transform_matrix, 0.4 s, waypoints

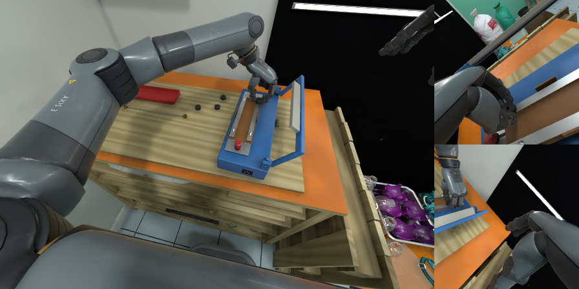R 522 -303 321, 0 0 -100, 97 26 0, 96, tips 17 -13 122, 29 106 123, 6 107 125, -18 107 121. L 631 -39 111, 0 1 -100, 2 100 1, 16, tips 17 -30 123, 25 -62 124, 6 -61 125, -13 -40 60. Base. Camera 123 15 482, 59 12 -80, 19 -98 0
right matrix: -0.259 0.966 -0.002 0.522 0.966 0.259 -0.003 -0.303 -0.002 -0.003 -1.000 0.321; gripper: 0.096; thumb: 0.017 -0.013 0.122; index: 0.029 0.106 0.123; middle: 0.006 0.107 0.125; ring: -0.018 0.107 0.121
left matrix: -1.000 0.018 0.002 0.631 0.018 1.000 0.008 -0.039 -0.002 0.008 -1.000 0.111; gripper: 0.016; thumb: 0.017 -0.030 0.123; index: 0.025 -0.062 0.124; middle: 0.006 -0.061 0.125; ring: -0.013 -0.040 0.060
base: 0.000 0.000 0.000

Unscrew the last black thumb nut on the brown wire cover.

right matrix: -0.250 0.968 -0.003 0.522 0.968 0.250 -0.006 -0.303 -0.005 -0.004 -1.000 0.320; index: 0.029 0.106 0.124
left matrix: -0.768 -0.640 0.000 0.631 -0.640 0.768 0.006 -0.038 -0.004 0.004 -1.000 0.111; gripper: 0.001; thumb: 0.019 -0.048 0.117; index: 0.024 -0.052 0.121; middle: 0.006 -0.052 0.121; ring: -0.013 -0.041 0.058
